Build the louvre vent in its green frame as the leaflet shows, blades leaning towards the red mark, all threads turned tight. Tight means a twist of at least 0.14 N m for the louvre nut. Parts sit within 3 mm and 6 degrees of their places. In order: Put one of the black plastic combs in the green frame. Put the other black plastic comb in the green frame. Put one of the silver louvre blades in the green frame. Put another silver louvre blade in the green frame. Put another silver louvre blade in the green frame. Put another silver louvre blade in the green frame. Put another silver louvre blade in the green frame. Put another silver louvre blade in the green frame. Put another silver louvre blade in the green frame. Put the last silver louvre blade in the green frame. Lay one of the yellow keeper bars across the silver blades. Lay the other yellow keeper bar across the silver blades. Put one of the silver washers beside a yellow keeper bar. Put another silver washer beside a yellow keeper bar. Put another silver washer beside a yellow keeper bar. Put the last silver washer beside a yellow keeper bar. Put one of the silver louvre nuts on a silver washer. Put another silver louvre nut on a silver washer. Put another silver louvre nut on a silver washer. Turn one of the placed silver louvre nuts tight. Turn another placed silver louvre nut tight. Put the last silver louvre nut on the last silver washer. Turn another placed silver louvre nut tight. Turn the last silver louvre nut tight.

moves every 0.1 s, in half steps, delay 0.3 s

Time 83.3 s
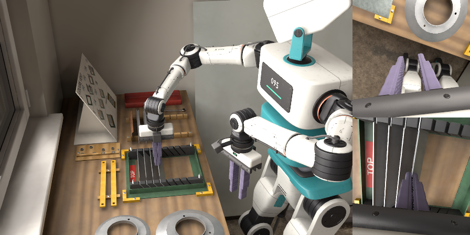C531 R480766608501600501599499511001e516676669 L547725515500600501444500583031e588647453

hold
hold
hold
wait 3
R500490500
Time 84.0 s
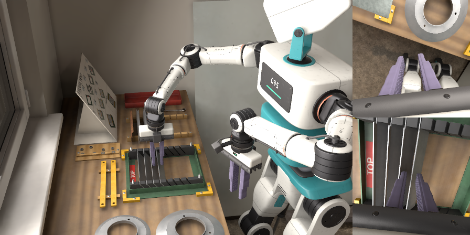C531 R480766608501600501599499511020e516676669 L547725515500600501444500583031e588647453

R500476500
R500458507
R500444522501500503500
R502450552499500509500e526466555
R505474589499500516500
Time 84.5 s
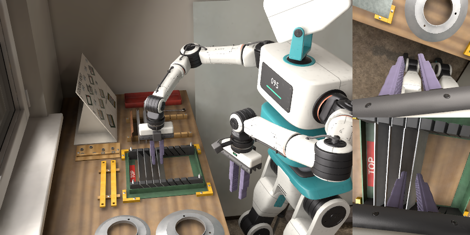C531 R480762608501600501599499511020e516674671 L547725515500600501444500583031e588647453

R505492613499500521500
R506496620498500522500
R507494621498500522500
R507494621498500522500
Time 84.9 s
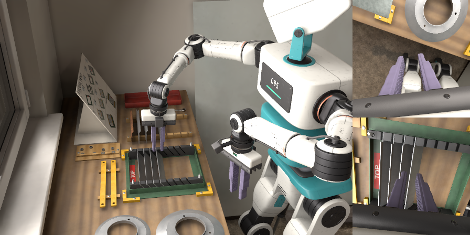C531 R481754622491600500599509511020e527669688 L547725515500600501444500583031e588647453

R506494620499500521500
R506494620499500521500
R507492621498500522500
R507492621498500522500
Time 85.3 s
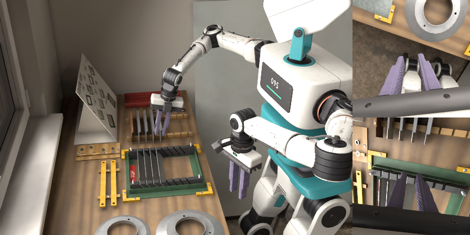C531 R482752649474597498596526511020e550665706 L547725515500600501444500583031e588647453

R507492621498500522500e600482522
R507494621498500522500
R506498616498500522500
R507506607500500519500
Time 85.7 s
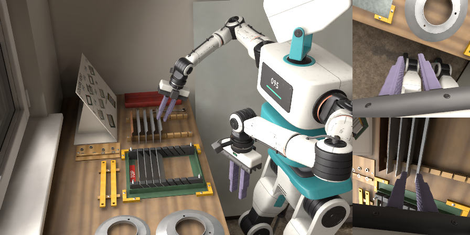C531 R483751676459591496590541511020e574660714 L547725515500600501444500583031e588647453

R503516580500500514500
R502526542499500509500e504506500
R500526514
hold
